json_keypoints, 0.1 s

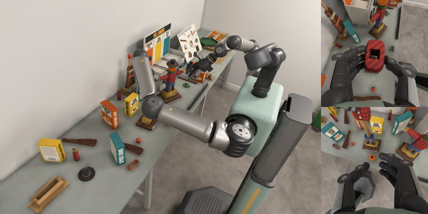R 451 -232 383, 56 26 -79, 36 -93 -5, 22, tips 0 -21 145, 23 19 146, 0 19 146, -23 19 146. L 652 -93 363, 10 -65 -75, -99 -13 -2, 38, tips 0 28 144, 23 -28 147, 0 -28 147, -23 -27 146. Base. Camera 75 910 1095, 34 -69 -63, -87 -49 6
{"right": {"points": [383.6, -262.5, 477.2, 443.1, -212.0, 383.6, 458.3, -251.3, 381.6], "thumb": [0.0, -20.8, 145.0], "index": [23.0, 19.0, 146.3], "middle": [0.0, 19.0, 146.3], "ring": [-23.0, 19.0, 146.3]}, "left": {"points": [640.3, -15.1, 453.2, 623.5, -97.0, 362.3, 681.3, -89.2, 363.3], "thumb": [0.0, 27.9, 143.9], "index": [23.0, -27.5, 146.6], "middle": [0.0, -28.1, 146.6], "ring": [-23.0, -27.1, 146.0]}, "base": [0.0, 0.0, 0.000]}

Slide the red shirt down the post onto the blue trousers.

{"right": {"points": [383.5, -261.5, 477.0, 443.0, -210.9, 383.5, 458.4, -250.6, 381.5], "thumb": [0.0, -20.7, 145.1], "index": [23.0, 19.4, 146.4], "middle": [0.0, 19.4, 146.4], "ring": [-23.0, 19.4, 146.4]}, "left": {"points": [640.8, -13.0, 437.9, 630.9, -94.1, 347.3, 674.4, -88.4, 348.0], "thumb": [0.0, 5.2, 136.1], "index": [23.0, -14.0, 143.3], "middle": [0.0, -13.7, 143.3], "ring": [-23.0, -15.6, 143.0]}}
